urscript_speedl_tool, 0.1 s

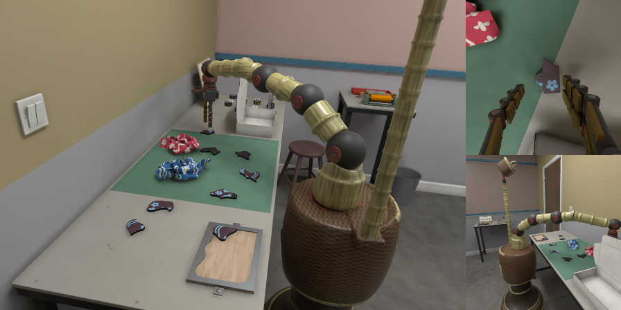R -99 583 1618, 0 100 0, -22 0 97, 66. Base. Camera 653, 2 43 90, 100 -5 0

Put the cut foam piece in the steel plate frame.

speedl(in_tool([0.004, 0.008, -0.009, 0.00, 0.00, 0.00]), a=5)
rq_move(127)
set_base([0.000, 0.000, 0.00])
